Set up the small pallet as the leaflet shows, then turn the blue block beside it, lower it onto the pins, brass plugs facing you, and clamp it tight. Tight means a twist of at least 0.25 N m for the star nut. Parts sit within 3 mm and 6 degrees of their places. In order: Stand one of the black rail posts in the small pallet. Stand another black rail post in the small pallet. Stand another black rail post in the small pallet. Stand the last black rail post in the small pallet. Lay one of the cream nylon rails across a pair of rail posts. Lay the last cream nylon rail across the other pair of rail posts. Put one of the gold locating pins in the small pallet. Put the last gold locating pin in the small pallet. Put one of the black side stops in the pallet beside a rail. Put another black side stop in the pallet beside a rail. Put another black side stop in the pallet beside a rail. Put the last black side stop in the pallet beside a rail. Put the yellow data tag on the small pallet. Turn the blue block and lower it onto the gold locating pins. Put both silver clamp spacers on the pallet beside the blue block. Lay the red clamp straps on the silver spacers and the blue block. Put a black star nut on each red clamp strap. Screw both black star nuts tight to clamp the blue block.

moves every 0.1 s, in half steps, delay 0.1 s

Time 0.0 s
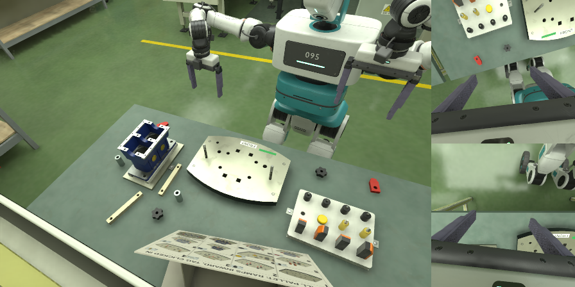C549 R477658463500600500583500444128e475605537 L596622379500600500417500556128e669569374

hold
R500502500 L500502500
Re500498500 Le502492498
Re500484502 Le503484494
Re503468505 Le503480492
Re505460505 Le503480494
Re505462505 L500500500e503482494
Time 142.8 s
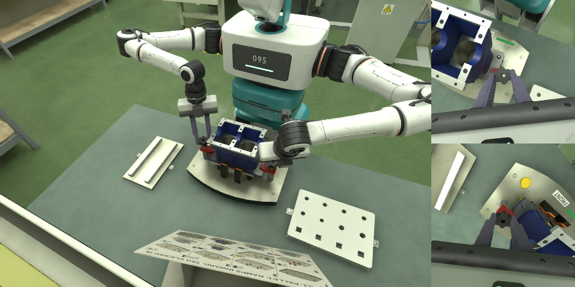C549 R475666394501598480600500507033e415595455 L534665366497591540600500507033e610591343

R500512500 L500512500
R500506500 L500506500
hold
hold
R502502500500500498515 L500502500500500500515
hold
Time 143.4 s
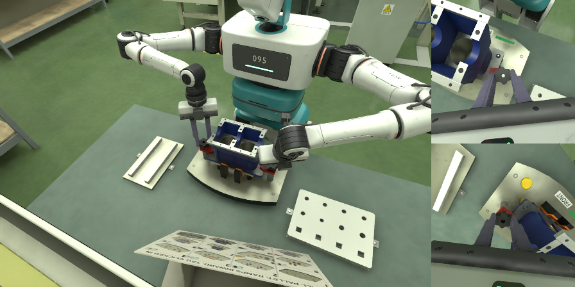C549 R475668394501598479600500507033e415596455 L534667366497591541600500507033e610592342

hold
hold
R500502500500500500500
hold
R500490500 L500490500
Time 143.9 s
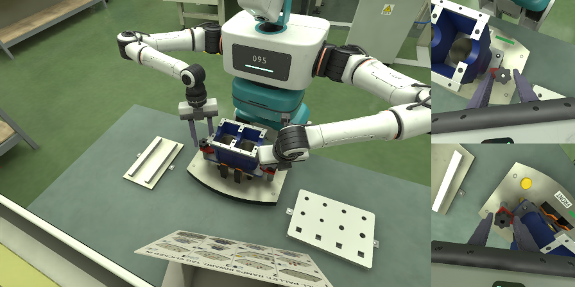C549 R475668394502598480600500507048e415596455 L534668366497591541600500507048e610592342

R500472500 L500472500
R500460500 L500460500
R500456500 L500458500e503476507
R500468500 L500468500
R500484500 L500484500
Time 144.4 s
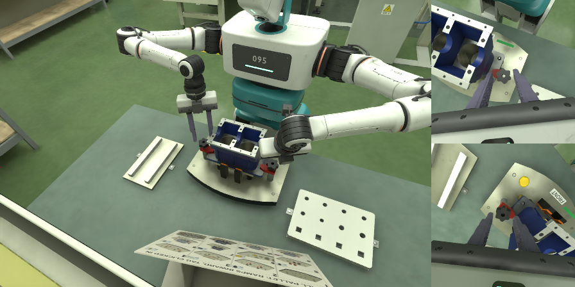C549 R475661394502598479600500508048e415593456 L534660366497591540600500507048e611589343

hold
hold
hold
R500506500512500502500 L500504500490500501500
R500514500524500501500 L500508498476500499500
R500518500526500502500 L502512498460500496500
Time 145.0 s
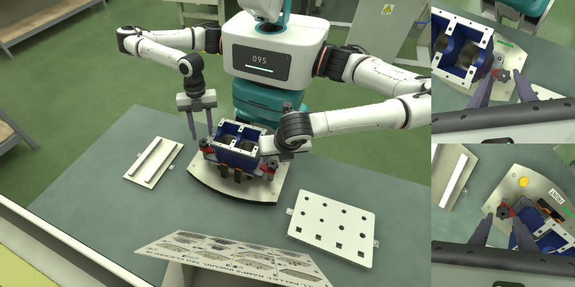C549 R475659395502598481600500507048e416592454 L534658366497592540600500507048e611587344

R500518502524500501500 L500514498448500497500
R500510502514500502500 L500514500456500498500
R500504500 L500514500472500498500
R500500500500500500500 L500510498486500498500
R500500500
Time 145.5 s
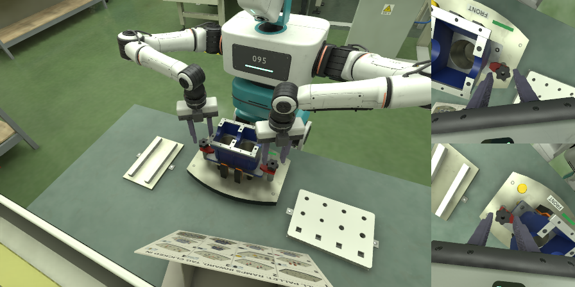C549 R475663395500600500600500507048e420592446 L534662366499600504600500507048e605579345

hold
hold
R500512500 L500512500
R500524500 L500524502
R500528500e501508496 L500528502
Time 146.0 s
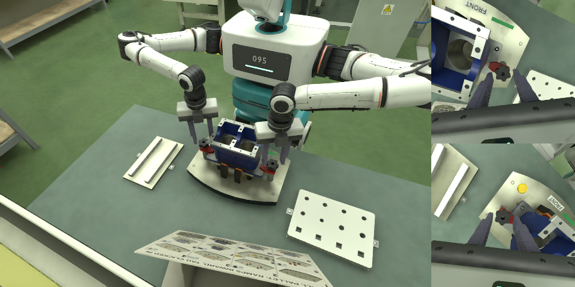C549 R475664395500600500600500507048e419593446 L534664365500600500600500507048e604579345

R500524500500500500472e500502498 L500524500500500500472
R500514500e500500500 L500514500
Re500502500
hold
R500500500
